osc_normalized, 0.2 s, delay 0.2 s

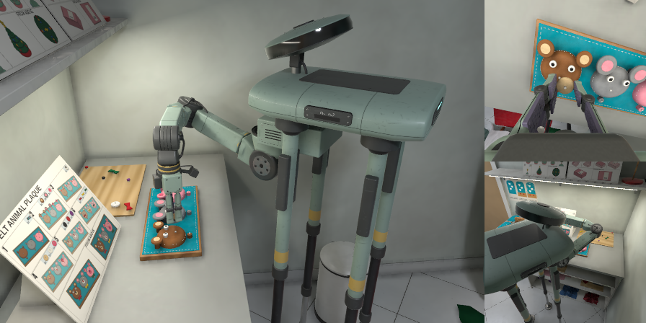R 394 310 103, 1 0 -100, 81 -59 0, 30. Base. Camera -307 1060 752, 47 -77 -43, -85 -52 1

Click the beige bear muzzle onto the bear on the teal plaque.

[-0.004, -0.002, -0.005, 0.000, 0.000, 0.000, 0.65, 0.000, 0.000, 0.000]
